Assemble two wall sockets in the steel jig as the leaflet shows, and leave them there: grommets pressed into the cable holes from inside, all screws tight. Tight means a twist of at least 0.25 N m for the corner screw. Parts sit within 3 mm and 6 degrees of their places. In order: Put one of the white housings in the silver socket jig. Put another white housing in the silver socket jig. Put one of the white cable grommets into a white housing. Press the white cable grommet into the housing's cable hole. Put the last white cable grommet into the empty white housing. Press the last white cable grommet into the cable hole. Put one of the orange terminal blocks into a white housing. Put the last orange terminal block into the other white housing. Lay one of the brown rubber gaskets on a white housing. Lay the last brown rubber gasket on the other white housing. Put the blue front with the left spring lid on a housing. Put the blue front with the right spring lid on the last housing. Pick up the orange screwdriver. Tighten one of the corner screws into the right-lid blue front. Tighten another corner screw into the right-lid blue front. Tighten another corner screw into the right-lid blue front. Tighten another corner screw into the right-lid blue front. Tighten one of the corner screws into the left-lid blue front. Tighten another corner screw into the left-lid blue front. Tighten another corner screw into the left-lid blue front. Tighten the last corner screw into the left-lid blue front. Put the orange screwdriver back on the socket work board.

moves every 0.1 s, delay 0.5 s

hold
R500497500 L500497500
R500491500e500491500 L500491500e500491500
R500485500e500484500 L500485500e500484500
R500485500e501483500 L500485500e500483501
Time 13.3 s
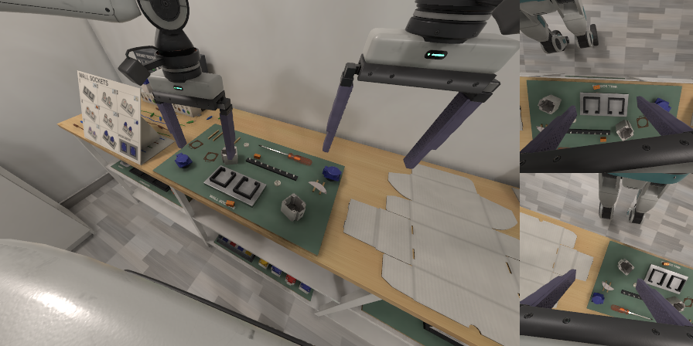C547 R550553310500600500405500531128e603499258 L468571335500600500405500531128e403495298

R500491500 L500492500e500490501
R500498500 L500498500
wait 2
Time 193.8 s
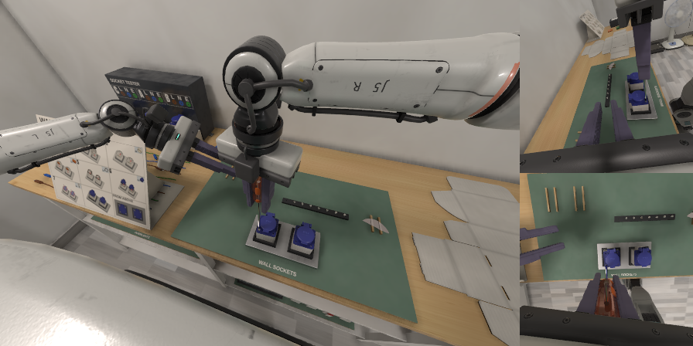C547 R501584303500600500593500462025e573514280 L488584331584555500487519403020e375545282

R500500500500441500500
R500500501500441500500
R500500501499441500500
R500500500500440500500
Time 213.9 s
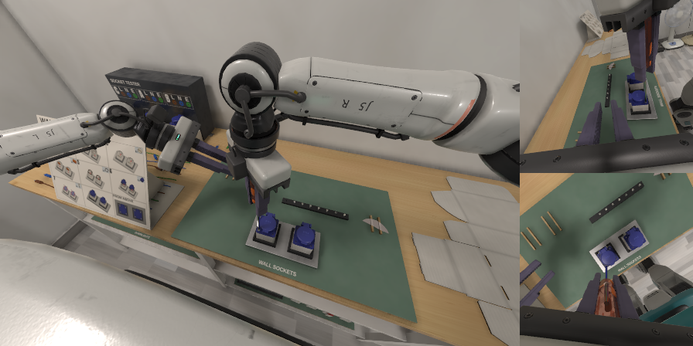C547 R501586303501600501548500412025e572524282 L488584331584555500487519403020e375545282

R501499501499481501500
R500499500500463500500
R500499499500454500500
R500500500500452500500
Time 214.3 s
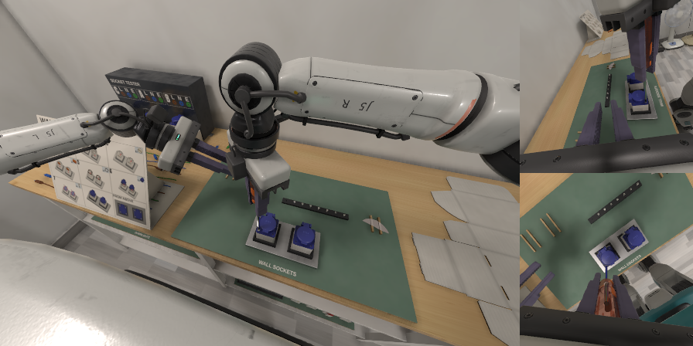C547 R501586303501600501547500412025e572524282 L488584331584555500487519403020e375545282

R501500500500453500500
R500500500500453500500
R500500500500452500500
R500500500500452500500
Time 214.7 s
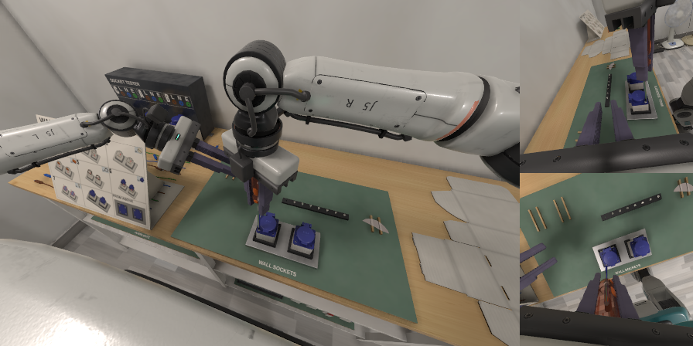C547 R501585303500600500576500435025e573525282 L488584331584555500487519403020e375545282

R500500500500452501500
R500501500500456501500
R500504500500472500500
R500506500500494500500
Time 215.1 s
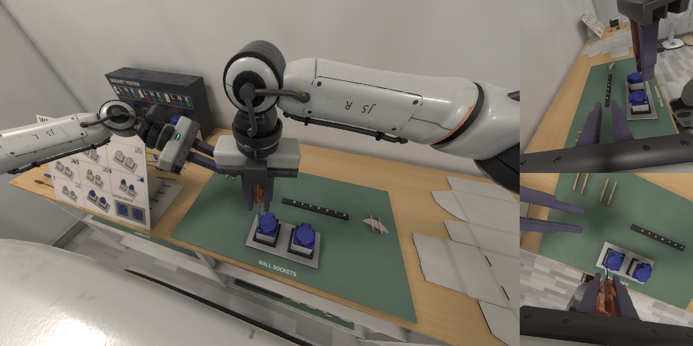C547 R501585303500600500600500501025e573526282 L488584331584555500487519403020e375545282

R500506500500522500500
R500506500500545500500
R499507500500555500500
R498507500500557500500
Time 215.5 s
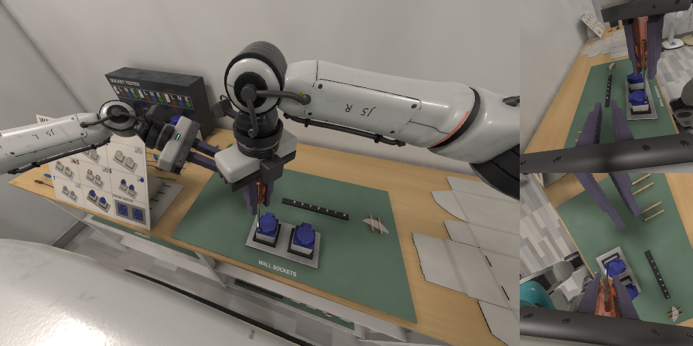C547 R501586303500600500578500563025e573528282 L488584331584555500487519403020e375545282

R499507500501557500500
R499507500501557500500
R499507500501557500500
R500506500500554500500e501502500
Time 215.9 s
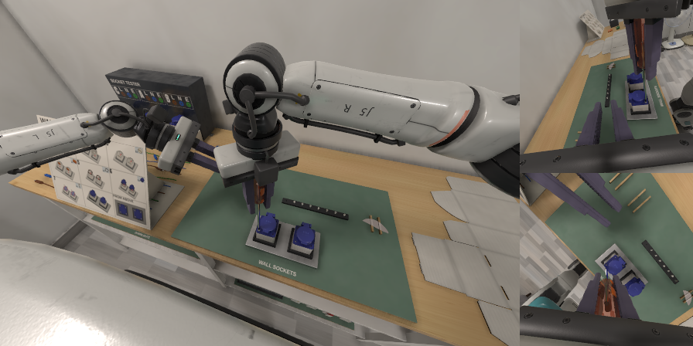C547 R501586303501600500596499528025e573527283 L488584331584555500487519403020e375545282

R501503501500535501500
R502499501499510501500
R501499500499478501500
R501500500500457500500
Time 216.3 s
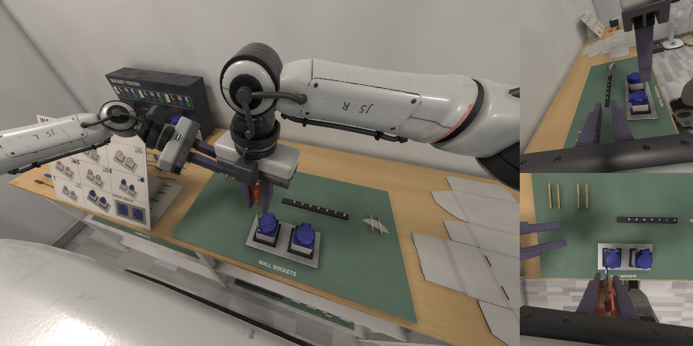C547 R501586303501600501585499448025e572525282 L488584331584555500487519403020e375545282

R500504500500464500500
R500508500500481500500
R500508500500492500500
hold
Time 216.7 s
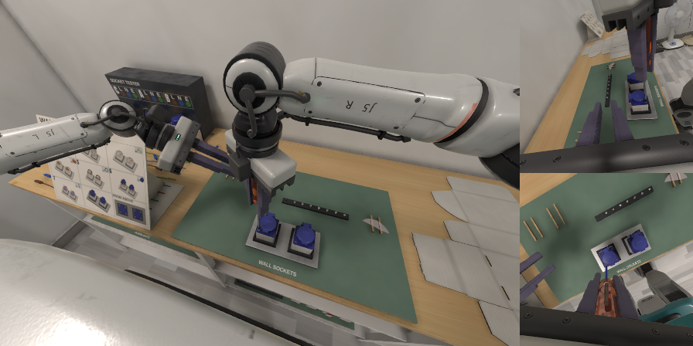C547 R501586303500600500563500423025e573525282 L488584331584555500487519403020e375545282

hold
hold
R500508500500508500500
R500508500500516500500
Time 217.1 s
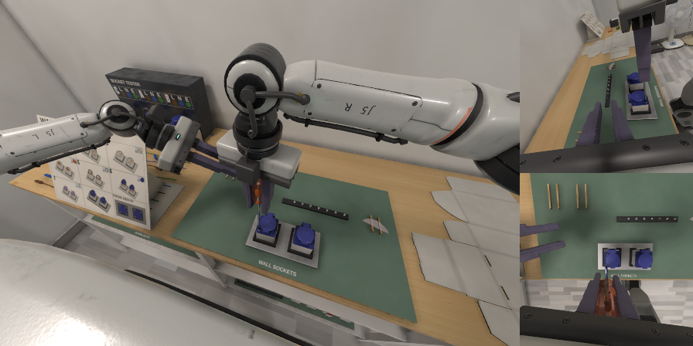C547 R501586303500600500590500457025e573526283 L488584331584555500487519403020e375545282

R500508500500515500500
R500508500500511500500
R500508500500510500500
R500509501500510500500
R500509501500510500500
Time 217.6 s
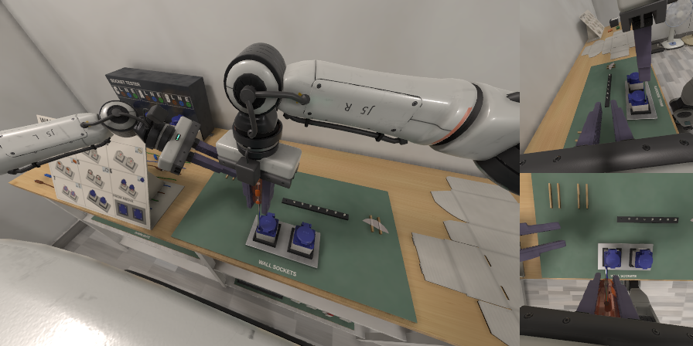C547 R501586303500600500589500454025e573526283 L488584331584555500487519403020e375545282

R500509501500511500500
R500508500500511500500
R501508500500510500500
R501508500500512500500
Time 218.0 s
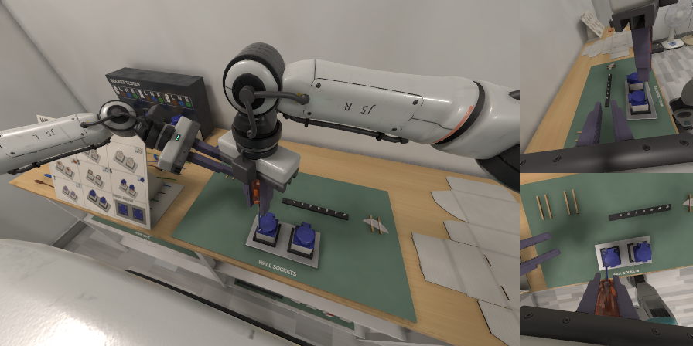C547 R501586303500600500580500440025e573526283 L488584331584555500487519403020e375545282

R500508501500517500500
R500508501499520500500
R501508501499521500500
R501508500500514500500
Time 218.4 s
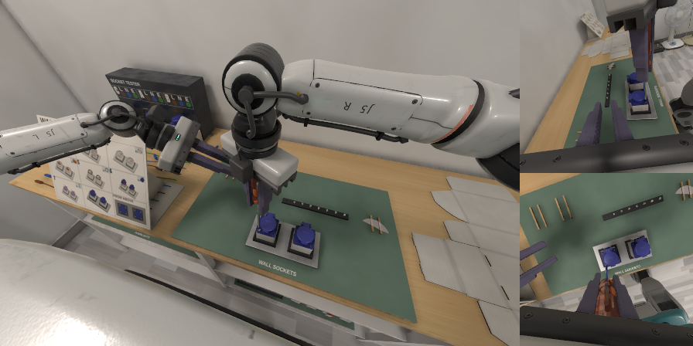C547 R501586303501600500571500429025e572525282 L488584331584555500487519403020e375545282

R501508499500506500500
hold
hold
R501494500
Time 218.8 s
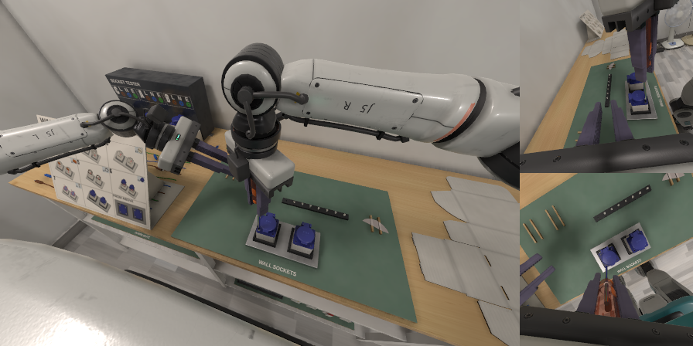C547 R501586303500600500554500416025e572525282 L488584331584555500487519403020e375545282

R501481501499498500500
R504475505500485500500
R508481509500469500500
R512490513500458500500
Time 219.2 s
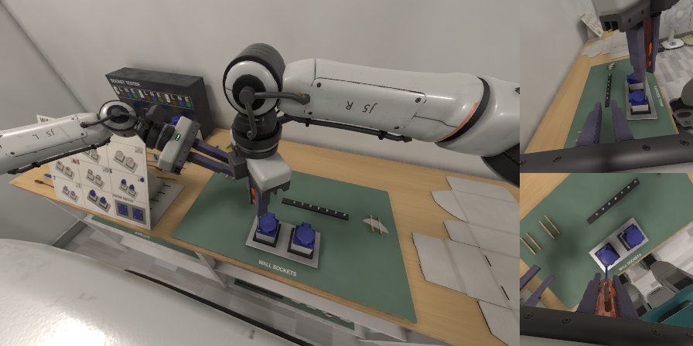C547 R501586303500600501543501410025e573525282 L488584331584555500487519403020e375545282

R514497514500451500500
R514501515500448500500
R514501515500448500500
R514501515500448500500e507500498
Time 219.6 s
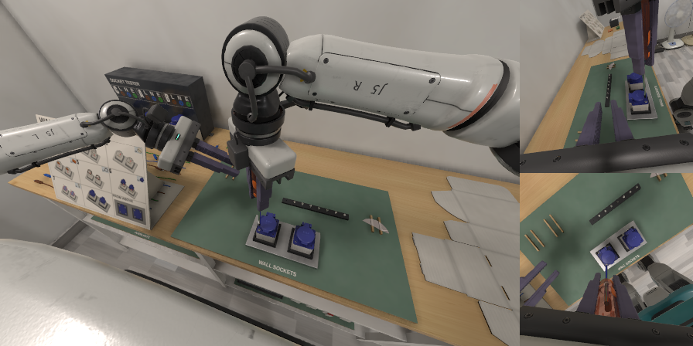C547 R502579304500600500552500415025e573521281 L488584331584555500487519403020e375545282

R514500515501448500500e508496497
R514500515501448500500e506497498
R514500515500448500500
R514500515500448500500
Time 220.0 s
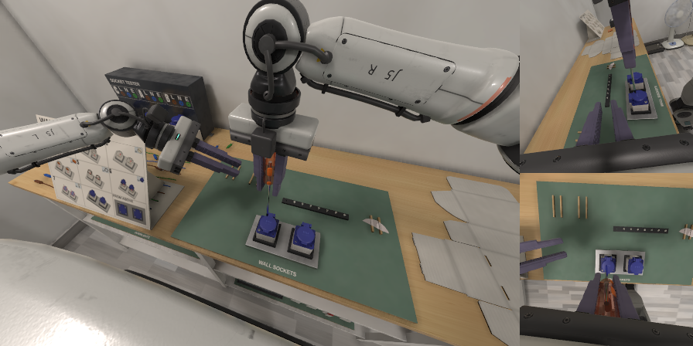C547 R507577310500600500595500469025e576523281 L488584331584555500487519403020e375545282

R514501515500448500500
R514501515500447500500
R515500515500447500500
R515500515501448500500
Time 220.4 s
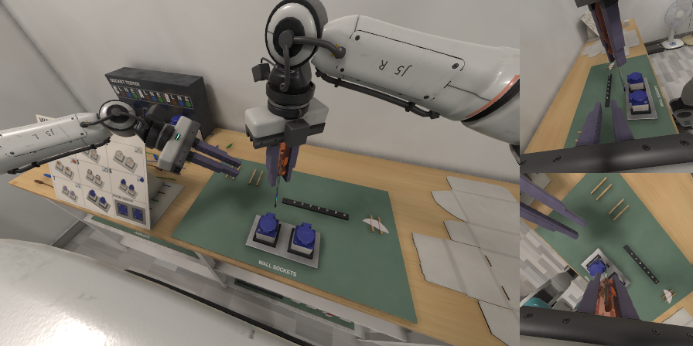C547 R514577316500600500589500545025e578523280 L488584331584555500487519403020e375545282

R514501515501448500500
R513501515500448500500
R514500515500448499500
R514500515500447499500
